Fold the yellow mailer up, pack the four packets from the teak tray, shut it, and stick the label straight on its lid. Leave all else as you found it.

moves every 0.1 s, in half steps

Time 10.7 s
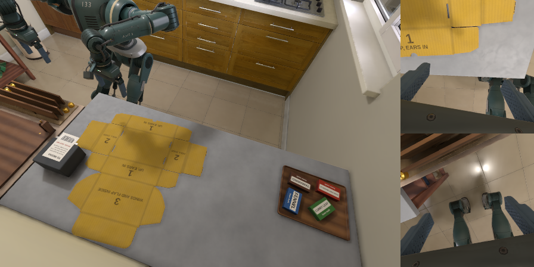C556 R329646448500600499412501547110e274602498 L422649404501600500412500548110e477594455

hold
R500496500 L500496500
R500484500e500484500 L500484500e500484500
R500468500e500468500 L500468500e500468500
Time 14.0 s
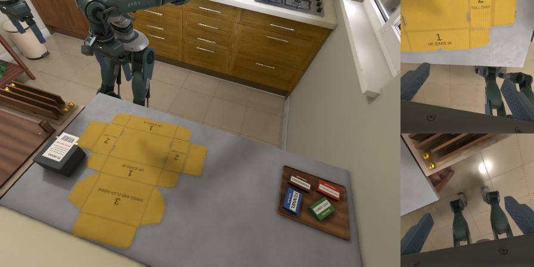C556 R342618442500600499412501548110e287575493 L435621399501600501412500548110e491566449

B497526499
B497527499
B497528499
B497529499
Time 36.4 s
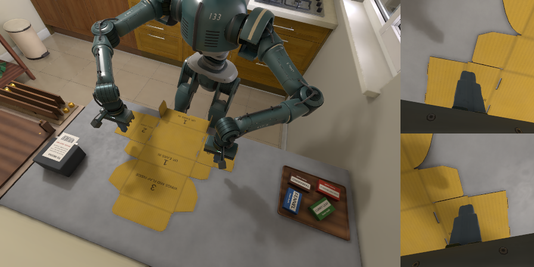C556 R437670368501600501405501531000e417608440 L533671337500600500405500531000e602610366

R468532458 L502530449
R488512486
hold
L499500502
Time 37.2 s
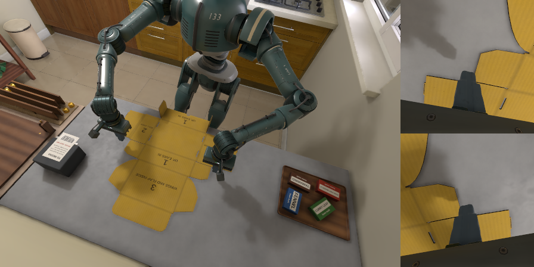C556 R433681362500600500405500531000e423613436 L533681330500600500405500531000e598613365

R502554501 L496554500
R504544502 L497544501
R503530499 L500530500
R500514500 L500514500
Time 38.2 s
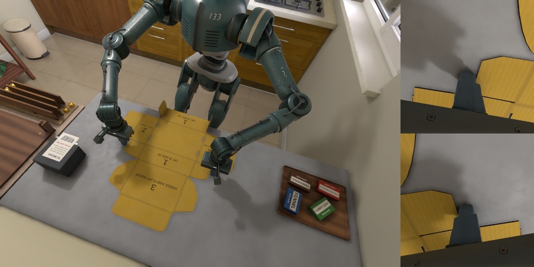C556 R433689362500600500405500531000e426618436 L532690330500600500405500531000e596617365

R511496494 L490496502
R508492497 L496490500e499490497
R503482499 L497482501
R504476500 L495476502
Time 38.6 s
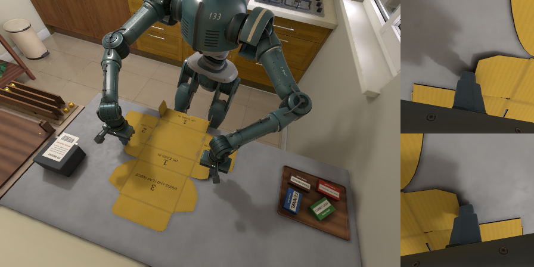C556 R435686362500600500405500531000e426617435 L531687331500600500405501531000e595616365

R508472497 L492474503
R510472496e495480496 L490472502
R513472495 L488472503
R512476497499500497500 L490476504500500504500
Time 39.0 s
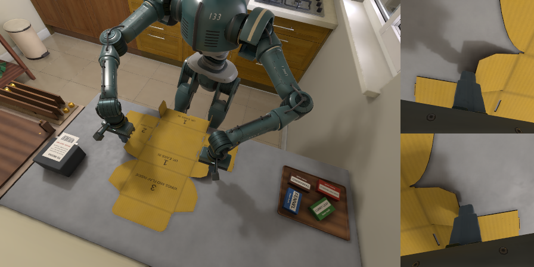C556 R436680361500600500405500531000e425613435 L529681331500600500405500531000e595614364

R497490503495500485500 L505492498506500516500
R477508508491500470500 L523510492510500528500
R477534508489500465500 L521532492511500535500
R495548502487500469500 L506546496510500533500
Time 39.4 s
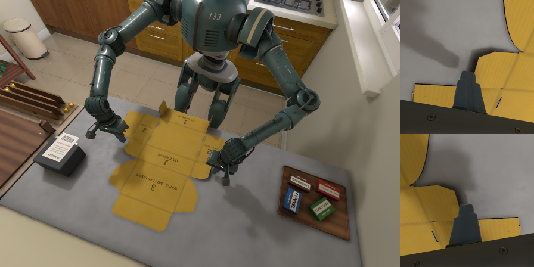C556 R433683362518598494407519530000e421617440 L532684330482598506407481531000e603615368

R507536499493502482500 L495536502507500520500
R513512495497500492500 L487512505502500510500
R513492495497500488500 L486492503503500512500
R510480496493500480500 L488480503507500520500
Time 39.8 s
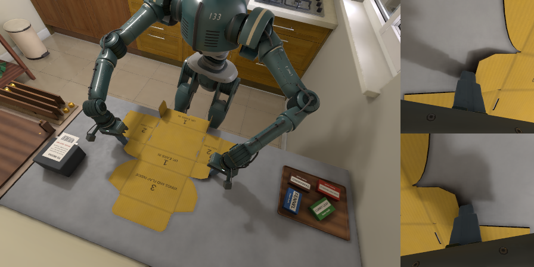C556 R435686362531594489410533530000e421621441 L530687331468594510410466529000e605617369

R518470494491500475500 L484470506507500525500
R523466492491500475500 L479466508507500525500
R529468493495500485500 L474466511506500516500
R533472490 L469472513503500503500e492490492
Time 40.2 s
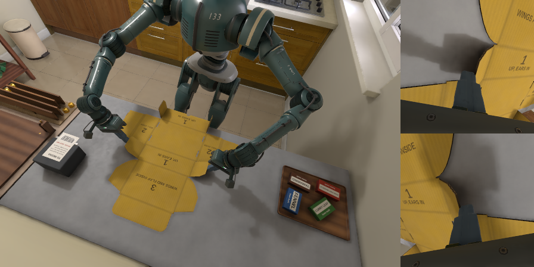C556 R439680360544589485416546528000e419621443 L526681332456589514416453527000e608617371

R533476488502500510500 L467478512498500490500
R535484489507500520500 L464486513494500478500
R540492487510500528500 L460492513491502470500
R543496486512500533500e536468457 L458494512490500467500
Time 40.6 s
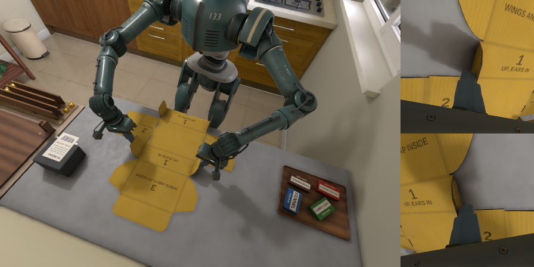C556 R447676358531594489410533530000e422617439 L518677335469594511410467530000e600615366

R544500484512500533500 L457500514489500469500
R544506484511500531500 L456508516489500469500
R541516485509500530500 L457518514489500469500
R536524487508500527500 L460524511490500472500
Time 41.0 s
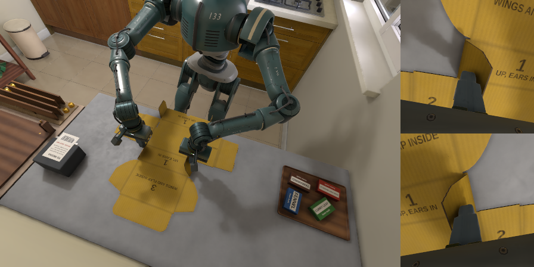C556 R458678354505600498405505531000e434613428 L508679338495600501405495531000e584616361

R530530491506500518500 L470530509494500482500
R523534492 L477536508
R515536495 L485538505
R510534498 L492534503
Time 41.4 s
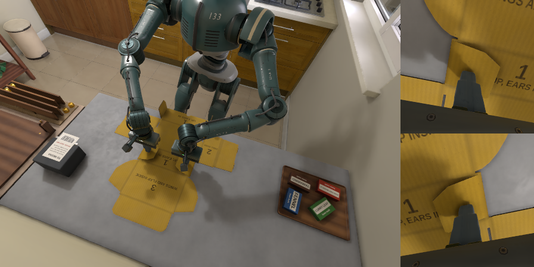C556 R462685353500600500405500531000e444615425 L503687340500600500405500531000e574619361

R504522500 L497520503
R500508500
hold
hold
R498482499 L502482501
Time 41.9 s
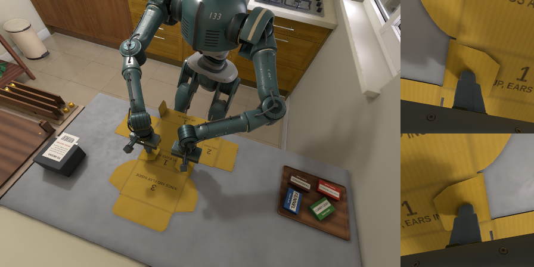C556 R462687353500600500405500531000e445616424 L503688340500600499405500531000e574620361

R493458501 L507458499
R480440507 L521440492e523468492
R464434513 L535434489e535462493
R453432515e446460519 L547430485
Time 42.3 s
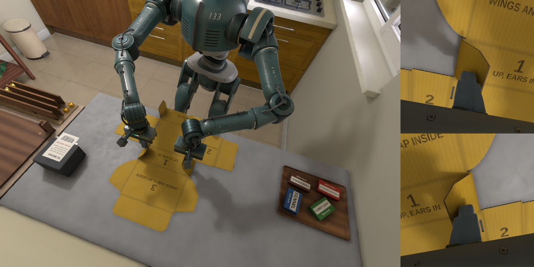C556 R459677354499600500405500531000e438611426 L506678339500600500405500531000e579614360

R446434520e445462522 L556434485
R443458543e432480538 L570458499
R442484565e419494559 L586484517
R442496575e419498568 L592494524
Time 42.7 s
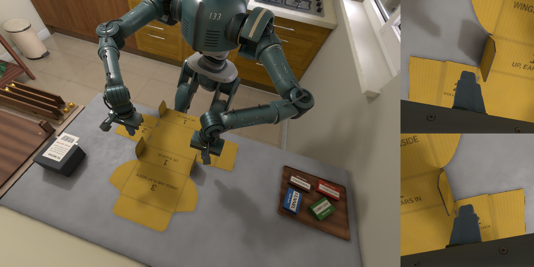C556 R447666361499600499405500531000e422606435 L520667338500600500405500532000e594608362

R441496577e426496571 L594496525
R440498575e437500571 L592500524
R440504575e443498573 L592504524
R444520572 L588518524
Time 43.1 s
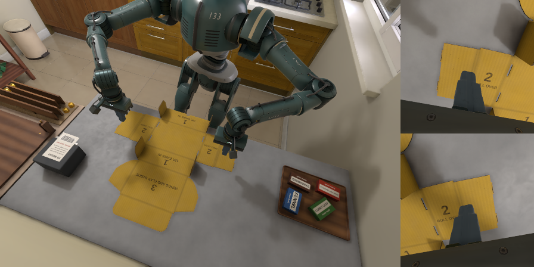C556 R432665380499600499405500531000e407605452 L544666344500600499405500532000e613605372

R447534569503500499500 L584534523
R451546564 L578548520
R454552557 L569552516
R473534534 L541534511
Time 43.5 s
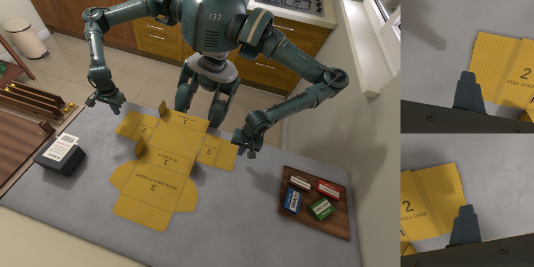C556 R422673393500600500405500531000e400609466 L559674348500600500405500531000e626602382

R492512509 L512512503
hold
L500500500
R500506500 L499506502
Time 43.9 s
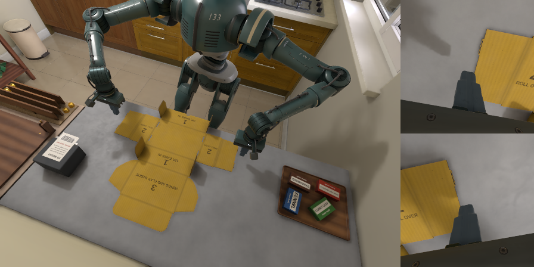C556 R420676395500600500405500531000e400609467 L563677349500600500405500532000e627601383

R501538498 L499538502500498500500
R502570494500498500500 L497570503
R504562495 L497562503
R503536499 L497536503
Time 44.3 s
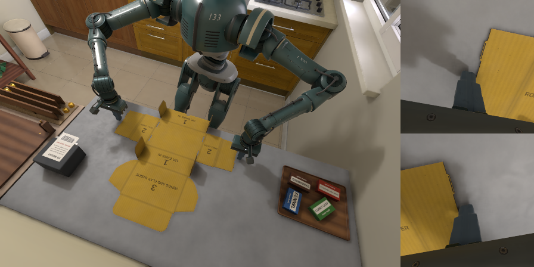C556 R420687395500600500405500531000e402615466 L562688349500600500405500531000e624605381

R502516501 L499514502
L500504500
hold
hold
R507502499e502494496 L493502501
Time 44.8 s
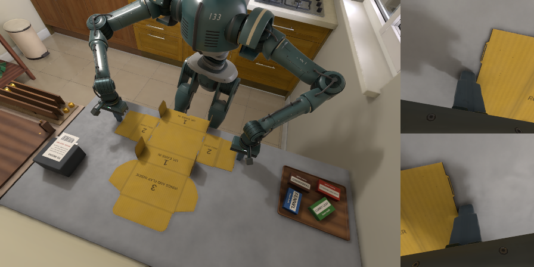C556 R420689395500600500405500531000e402615466 L562690350500600500405500531000e624605381

R512500497 L488500503
R510496496 L488496503
R505492498 L495490502
R503480499 L496480500
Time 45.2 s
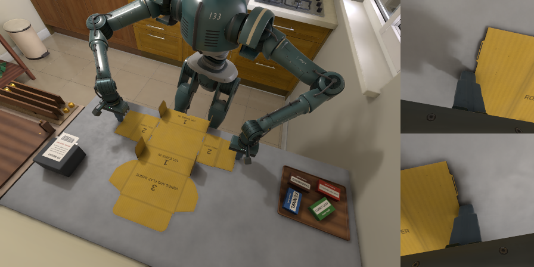C556 R422688394500600500405499531000e402614465 L561689350500600500405500531000e623605380

R505470498 L493472501
R510468496 L490466502
R515468495 L488466503
R518466493 L482466506
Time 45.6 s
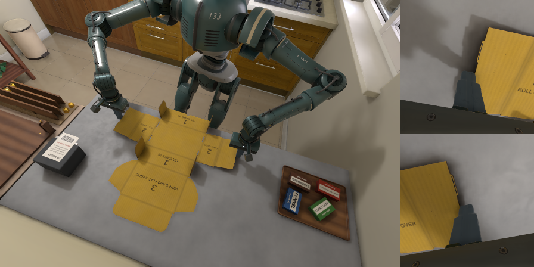C556 R423682394499600500405499531000e402612465 L560682350501600500405501530000e624603381

R523466492 L477468508
R528468490 L472470510
R523476492 L477476508
R490504504496500490500 L510502496502500510500
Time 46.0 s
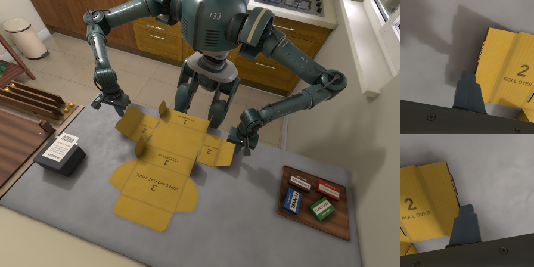C556 R426675393499600500405499531000e402610463 L556676352501600500405501530000e623603380

R457532514494500482500 L544532484506500518500
R461552514494500482500 L538552488506500518500
R482558506494500484500e498524519 L518558494506500518500
R503544499495500487500e501516507 L497544501505500515500
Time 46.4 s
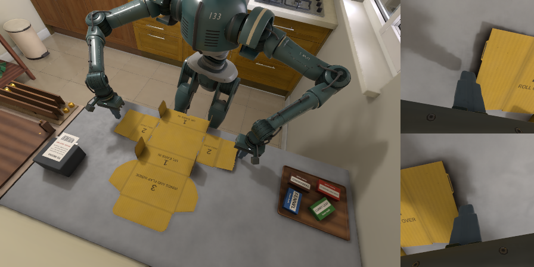C556 R420685395512599496406512531000e400614470 L563686349488599504406487530000e628602384

R513518495497500488500 L488518503502500512500
R520488493494500484500 L480486507505500515500
R523466492492500479500 L477466508507500520500
R527456492493500480500 L473456508507500520500
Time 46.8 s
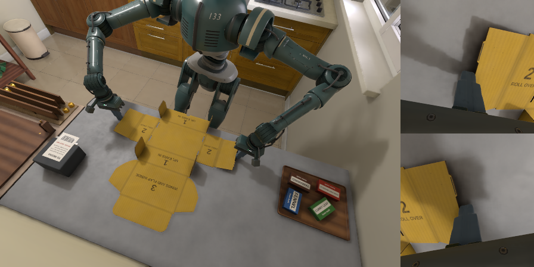C556 R423684394524597492408525530000e400615471 L560685350477597507408475529000e629601385

R535454489494500482500 L465454511506500518500
R540456487495500485500 L460456513505502515500
R543458486497500486500 L457458514505502515500
R554456481498500490500 L446456519
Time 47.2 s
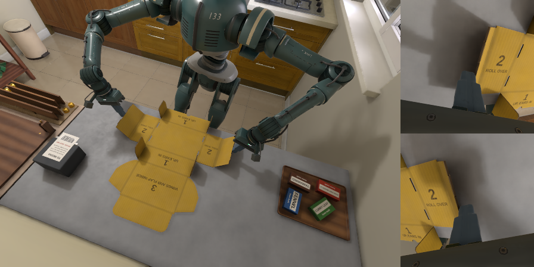C556 R429675392533594489411535529000e400614472 L554676352467594510411465529000e630599387

R566452478498498499500 L434452522502500501500
R578456475505498515500 L421456527497500486500
R583464472509500525500e527466422 L417464528491500475500e432526434
R571476476509500525500 L428476522490500476500e429520437
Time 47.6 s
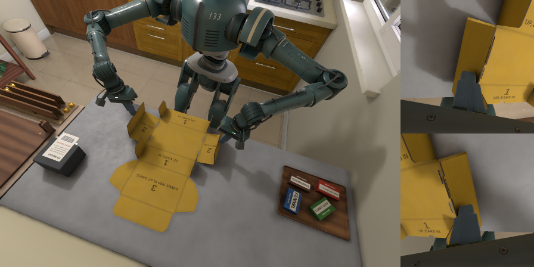C556 R446664386526596492408527529000e403609461 L537666358474596508408473530000e621603378

R558488481507500520500 L443486517493500482500e437514449
R550494484505500515500 L452492516495500485500
R547496485505500515500 L454496517496500483500
R536506487507500520500 L462510512494500478500
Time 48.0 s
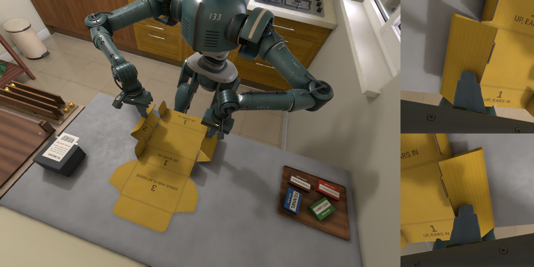C556 R457662383512599496406512530000e410606448 L525663362488599504406488531000e606606367

R523522492507500525500 L477524508493500475500
R497540501506500516500 L503540499494500484500
R475552509502500505500 L523552492
R475560509 L525558491
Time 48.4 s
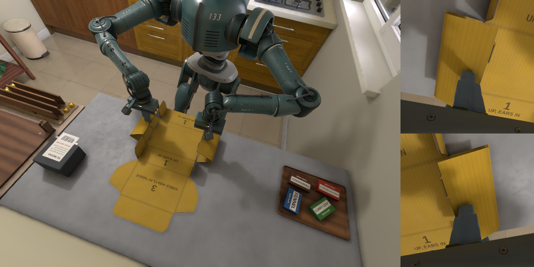C556 R457670383500600500405500531000e414608444 L525671362500600499405500531000e600610365

R487560505e499522508 L515560495
R495556502 L505556498
R500544500 L498544499
R502528501 L497526501
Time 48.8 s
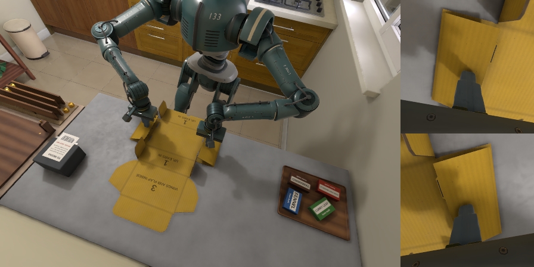C556 R456681383500600500405500531000e414613445 L527682361500600500405500531000e600614366

hold
hold
hold
hold
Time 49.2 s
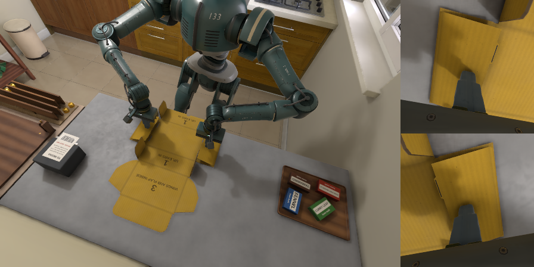C556 R456683383500600499405500531000e415613445 L526684361500600500405500531000e600614366

R493484501 L508484497
R482466506 L518466494
R467448510 L533450490
R453438515 L547440485
